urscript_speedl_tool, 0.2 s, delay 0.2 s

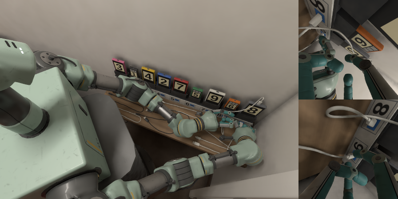R 413 870 300, 30 69 66, 37 -72 59, 31, tips 0 28 101, 18 10 146, -19 10 147. L 341 781 327, 96 7 26, -22 -37 90, 10, tips 0 0 146, 16 -10 108, -17 -10 108. Base. Camera 1705, -4 88 48, 100 5 0

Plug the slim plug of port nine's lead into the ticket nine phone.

speedl(in_tool([0.000, 0.014, -0.033, 0.00, 0.00, 0.00]), a=5) # right
rq_move(199) # right
set_thumb([0.000, 0.000, 0.000]) # right
set_index([0.000, 0.000, 0.000]) # right
set_middle([0.000, 0.000, 0.000]) # right
speedl(in_tool([0.000, 0.000, 0.000, 0.00, 0.00, 0.00]), a=5) # left
rq_move(237) # left
set_thumb([0.000, 0.000, 0.000]) # left
set_index([0.000, 0.000, 0.000]) # left
set_middle([0.000, 0.000, 0.000]) # left
set_base([0.000, 0.000, 0.00])
